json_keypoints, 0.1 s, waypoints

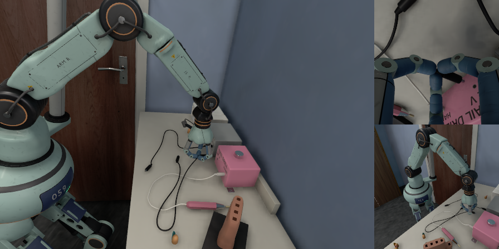R 471 233 45, 4 2 -100, 90 44 4, 5, tips 0 -9 132, 10 4 132, -10 5 132. Base. Camera 499 -450 554, -11 87 -47, 97 19 12
{"arm": {"points": [466.2, 231.0, 164.9, 459.5, 227.8, 44.5, 481.6, 238.5, 45.5], "thumb": [0.0, -9.4, 131.6], "index": [9.7, 4.4, 132.0], "middle": [-9.8, 4.7, 132.4]}, "base": [0.0, 0.0, 0.000]}

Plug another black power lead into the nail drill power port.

{"arm": {"points": [471.0, 233.5, 163.0, 466.6, 231.5, 42.6, 485.4, 239.2, 43.5], "thumb": [0.0, -7.9, 131.0], "index": [6.0, 3.7, 130.0], "middle": [-6.0, 3.5, 130.1]}, "base": [0.0, 0.5, 0.000]}
